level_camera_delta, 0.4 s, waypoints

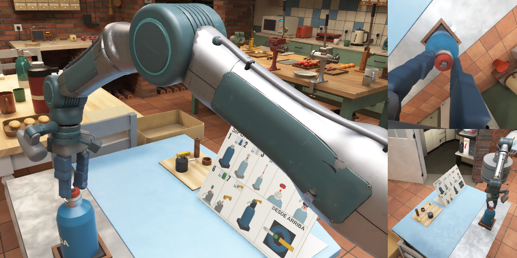R -298 455 640, -7 99 -14, -40 -16 -90, 34. Base. Camera 1496, 1 40 92, 100 -3 0

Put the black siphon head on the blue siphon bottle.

R499499499500500500515 B500500500
